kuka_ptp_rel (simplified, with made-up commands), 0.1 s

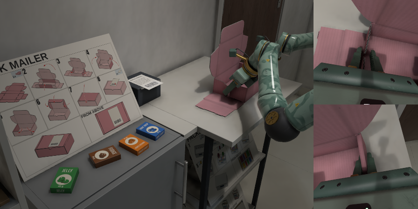R joints 65 31 -75 105 51 -94 100, 574 -111 23, 64 2 -77, 2 -100 0, 9. L joints 45 17 -48 108 51 -117 89, 548 97 32, 56 1 -83, 0 -100 -1, 24. Torso joints 279. Base. Camera 72 1045 542, 58 -65 -49, -75 -66 -1

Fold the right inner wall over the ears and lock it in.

R: PTP_REL {A1 -0.02, A2 0.00, A3 -0.01, A4 -0.04, A5 -0.04, A6 0.06, A7 -0.02}
R: GRIP(6.8)
L: PTP_REL {A1 1.87, A2 -1.83, A3 3.11, A4 -0.24, A5 8.68, A6 -9.20, A7 3.50}
